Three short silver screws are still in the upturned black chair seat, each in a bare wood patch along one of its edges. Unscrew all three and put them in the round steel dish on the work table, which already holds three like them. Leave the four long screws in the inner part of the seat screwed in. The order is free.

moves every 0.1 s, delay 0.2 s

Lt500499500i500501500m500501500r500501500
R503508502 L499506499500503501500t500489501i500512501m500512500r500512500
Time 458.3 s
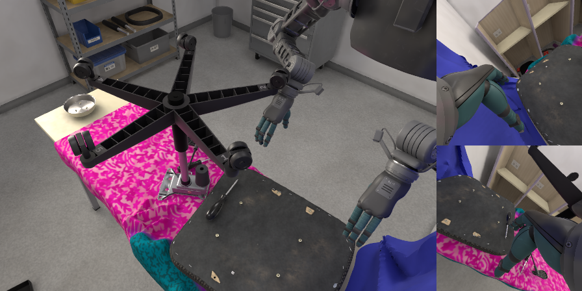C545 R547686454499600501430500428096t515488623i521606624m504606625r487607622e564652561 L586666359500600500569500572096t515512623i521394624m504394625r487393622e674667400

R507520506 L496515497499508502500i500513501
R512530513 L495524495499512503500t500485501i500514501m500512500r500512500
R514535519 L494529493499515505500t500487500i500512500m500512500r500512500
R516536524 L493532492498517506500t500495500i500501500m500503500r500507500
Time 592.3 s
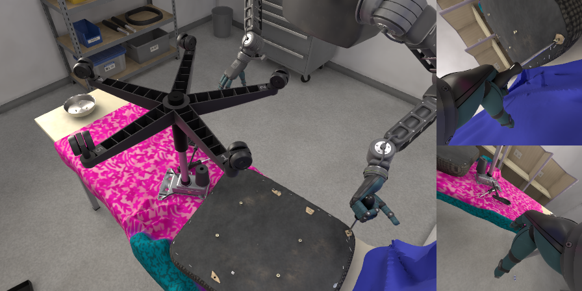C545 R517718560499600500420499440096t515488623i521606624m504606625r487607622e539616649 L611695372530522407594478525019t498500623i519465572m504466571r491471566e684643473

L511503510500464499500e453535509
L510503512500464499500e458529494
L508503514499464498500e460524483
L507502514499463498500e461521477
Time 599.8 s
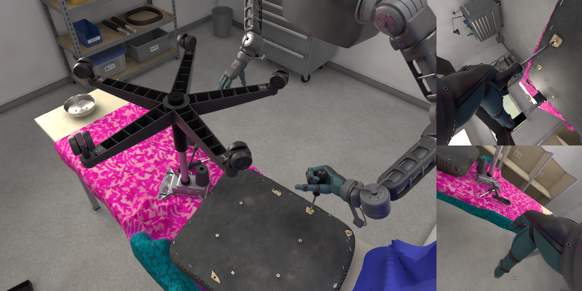C545 R517718560499600500420500440096t515488623i521606624m504606625r487607622e539616649 L563696411403521515481478405019t498500623i519465571m505466571r491471565e667645432

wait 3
L500501499
hold
L500502500
hold
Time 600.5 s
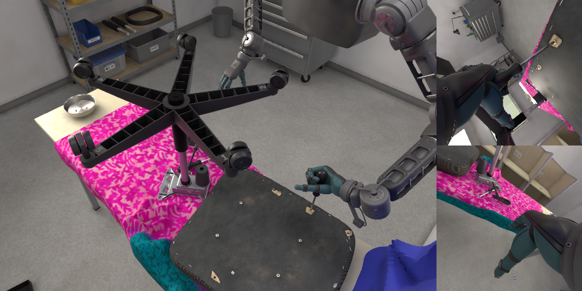C545 R517718560499600500420500440096t515488623i521606624m504606625r487607622e539616649 L563696411403521515481478405019t498500623i519465571m505466571r491471565e667645432

hold
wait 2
L501501499500496501500
L501502495500488501500
L500503494500483500500
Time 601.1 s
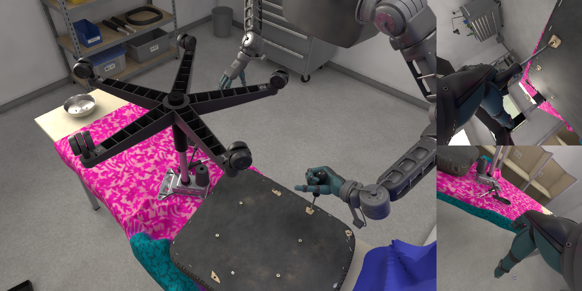C545 R517718560499600500420499440096t515488623i521606624m504606625r487607622e539616648 L563697411403521515480478405019t498500623i519465571m505466571r491472565e667645432

L500503493500481500500
L501503493500481501500
L502503493500481501500
L503503493500480501500
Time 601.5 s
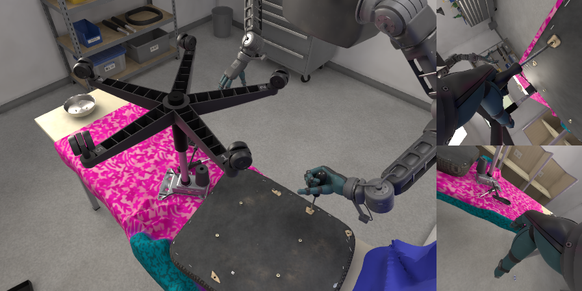C545 R517718560499600500420499440096t515488623i521606624m504606625r487607622e539616649 L563697407403522494501477403019t498500623i519465571m504467571r491472565e671645439

L503503493500480501500
L505503493500480502500
L505503494500481502500
L505503495499481501500
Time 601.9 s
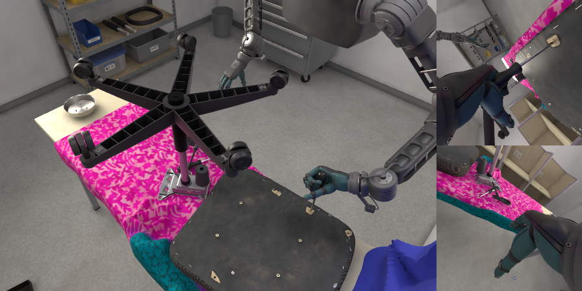C545 R517718560499600500420500440096t515488623i521606624m504606625r487607622e539616648 L564697403408522467528477407019t498500623i519465571m504467571r491472565e676645448

L505503495499480501500
L506503495499480501500
L507503495499480501500
L507504494500481501500
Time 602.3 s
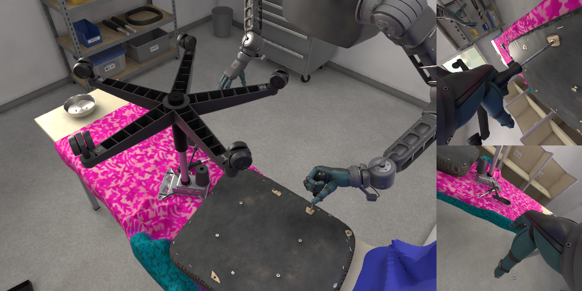C545 R517718560499600500420499440096t515488623i521606624m504606625r487607622e539616648 L566697399421522443553477418019t498500623i519465571m504467571r491472565e679646459

L507504495500481501500
L508503497499480501500
L508503498499480501500
L509503498499480501500
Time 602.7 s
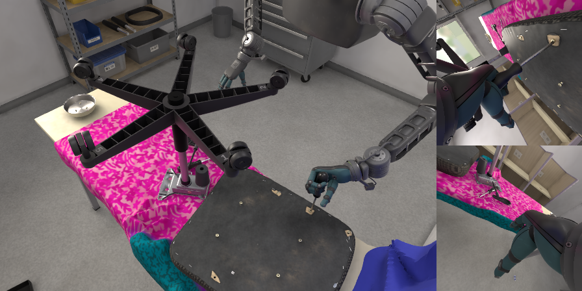C545 R517718560499600500420499440096t515488623i521606624m504606625r487607622e539616648 L569697395437522425571477433019t498500623i519465571m504467571r491472565e680646466

L507503498499481500500
L508503499499481500500
L508502499498481500500
L508503501499480501500
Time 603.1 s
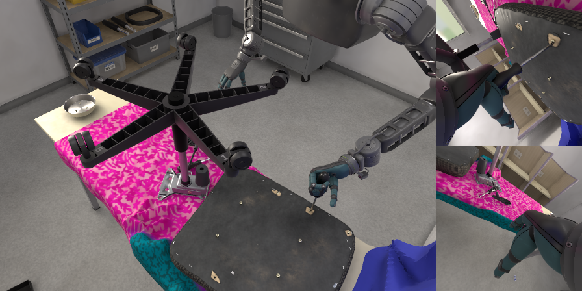C545 R517718560499600500420499440096t515488623i521606624m504606625r487607622e539616648 L574696393464522409589477460019t498500623i519465571m504467571r491472565e683642465

L507502501499480500500
L508502501498480500500
L508502502498480500500
L508502503499480500500
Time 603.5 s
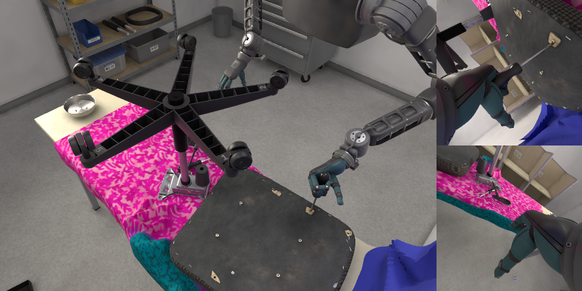C545 R517718560499600500420499440096t515488623i521606624m504606625r487607622e539616649 L578696392491522403596477486019t498500623i519465571m504467571r491472565e682644466

L508503502499481500500
L508503502499481500500
L508503504499480500500
L508503505499480500500
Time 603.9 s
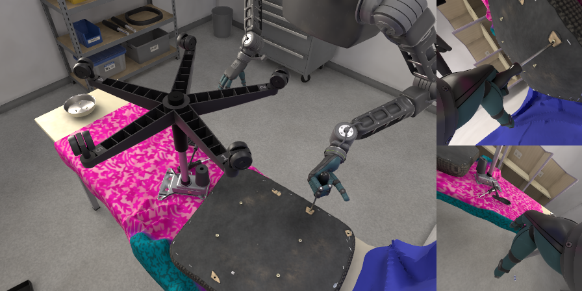C545 R517718560499600500420499440096t515488623i521606624m504606625r487607622e539616649 L583696392518521404596477513019t498500623i519465571m504467571r491472565e674652477

L506503505499481499500
L505503504499485499500
L502503503499492499500
hold
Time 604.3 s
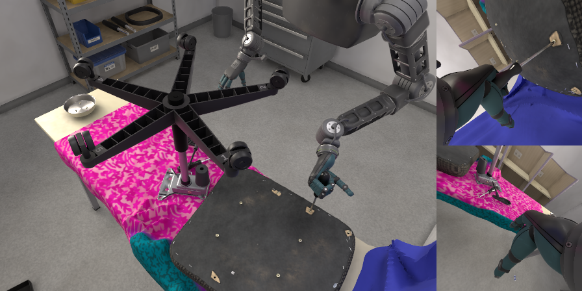C545 R517718560499600500420499440096t515488623i521606624m504606625r487607622e539616648 L587696393544521413589477540019t498500623i519465571m504467571r491472565e663659487

L501502501
hold
L500502501499504500500
L497502499499511500500
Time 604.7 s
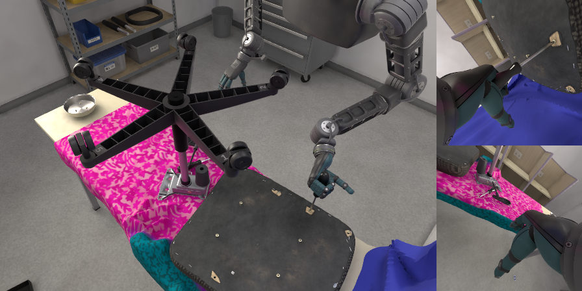C545 R517718560499600500420499440096t515488623i521606624m504606625r487607622e539616648 L588696394550521416586477546019t498500623i519465571m504467571r491472565e660660489

L494501498499517499500
L493501498499519499500
L494502498499520500500
L494501499499520500500
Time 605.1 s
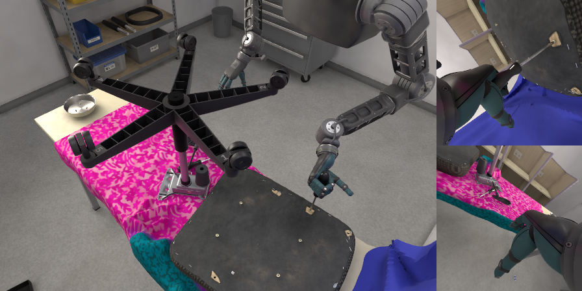C545 R517718560499600500420500440096t515488623i521606624m504606625r487607622e539616649 L586696393538521410592477533019t498500623i519465571m504467571r491472565e666657485

L492502498500520499500
L492502499500519499500
L493501500499519500500
L493501502499520500500
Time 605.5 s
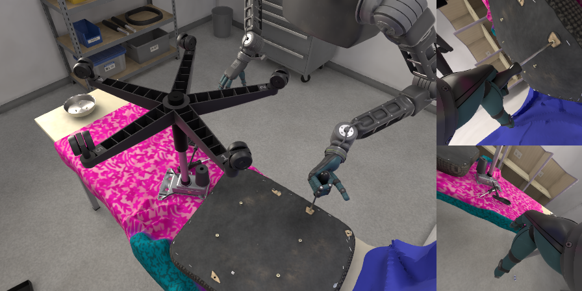C545 R517718560499600500420500440096t515488623i521606624m504606625r487607622e539616649 L582696392511521403597477506019t498500623i519465571m504467571r491472565e676650475

L492501502499520500500
L492501501500520500500
hold
L502501499500496500500
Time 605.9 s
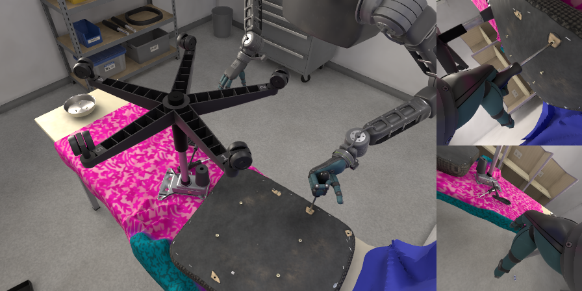C545 R517718560499600500420500440096t515488623i521606624m504606625r487607622e539616649 L577696393483520404595477479019t498500623i519465571m504467571r491472565e682644468

L506501500499485500500
L509501500500481500500
hold
L499501502499503499500
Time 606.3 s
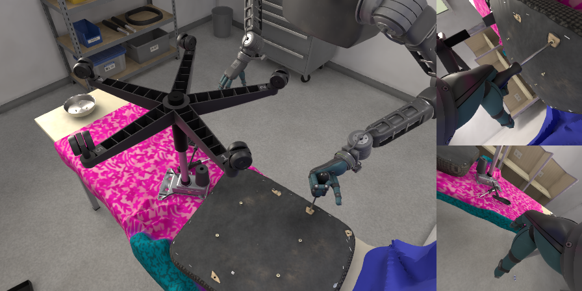C545 R517718560499600500420499440096t515488623i521606624m504606625r487607622e539616649 L577696392483520404595478479020t498500623i519464571m504466571r491472565e682644468

L493501503499515499500
L492501502500519500500
L495501501
L501501500500495500500
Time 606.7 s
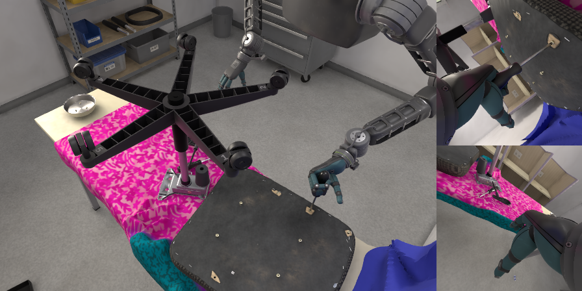C545 R517718560499600500420499440096t515488623i521606624m504606625r487607622e539616648 L577696393483520404595477478020t498500623i519464572m504466571r491472565e682644468

L505501499500484500500
L507501498500481500500
L505501499
L499500500499503499500
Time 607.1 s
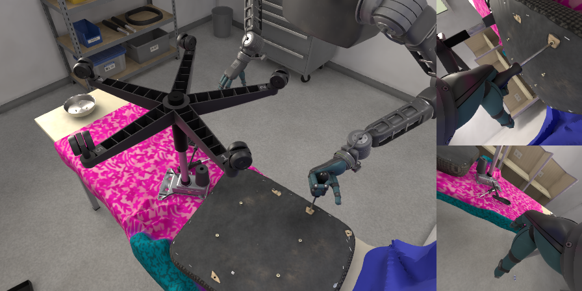C545 R517718560499600500420499440096t515488623i521606624m504606625r487607622e539616649 L577696393484521404595477479020t498500623i519464572m504466571r491472566e682644467

L495500500499514499500
L494500501499518500500
L497501502
L502501501500496500500
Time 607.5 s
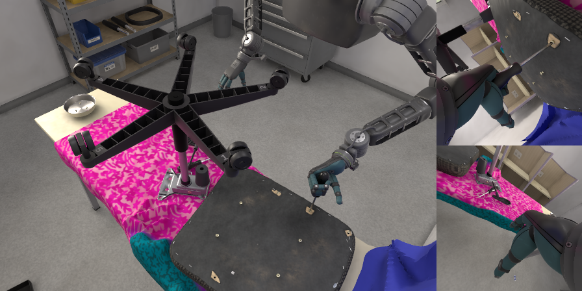C545 R517718560499600500420499440096t515488623i521606624m504606625r487607622e539616649 L577696393483521404595477478020t498500623i519464572m504466571r491472566e682644467

L504501499500489500500
L503501499500492500500
hold
L501501500
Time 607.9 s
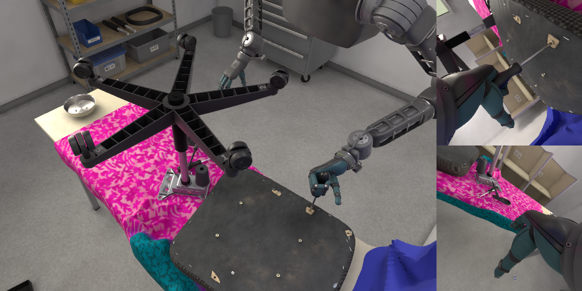C545 R517718560499600500420499440096t515488623i521606624m504606625r487607622e539616649 L577696393481521404594477476020t498500623i519464572m504466571r491472565e683643467

hold
hold
L500502499
L501503499499496500500
L505503500499489500500
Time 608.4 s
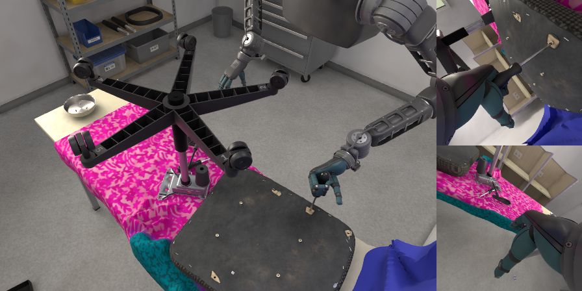C545 R517718560499600500420499440096t515488623i521606624m504606625r487607622e539616649 L577697393483521404595477478020t498500623i519464572m504466571r491472565e682644467

L508503501499483500500
L507503501499481499500
L507503501499481499500
L508502501499481500500
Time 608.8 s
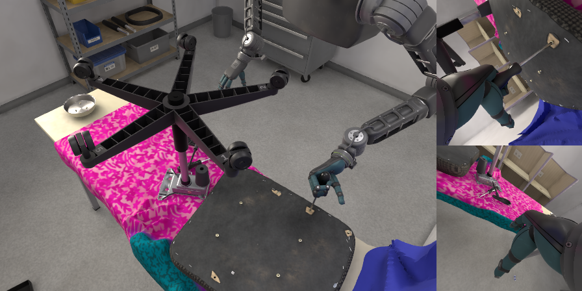C545 R517718560499600500420499440096t515488623i521606624m504606625r487607622e539616648 L579697392492521403597478487020t498500623i519464572m504466571r491472566e680646471

L509502503499480500500
L507503502499480499500
L507503503499480499500
L507503504499481499500
